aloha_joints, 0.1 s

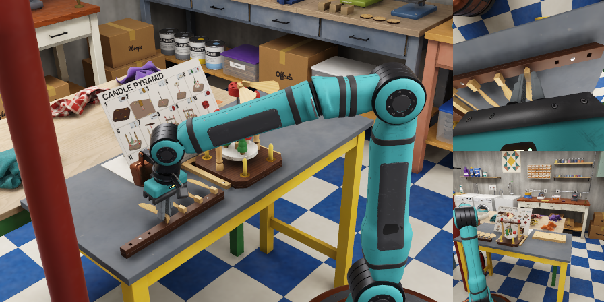R joints -43 -3 110 -7 65 46, 504 378 53, 17 1 -99, 0 100 1, 12. Base. Camera -463 1129 904, 61 -63 -48, -73 -68 -3
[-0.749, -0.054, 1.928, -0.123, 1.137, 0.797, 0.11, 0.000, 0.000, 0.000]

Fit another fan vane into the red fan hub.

[-0.748, -0.064, 1.867, -0.124, 1.213, 0.823, 0.00, 0.000, 0.000, 0.000]
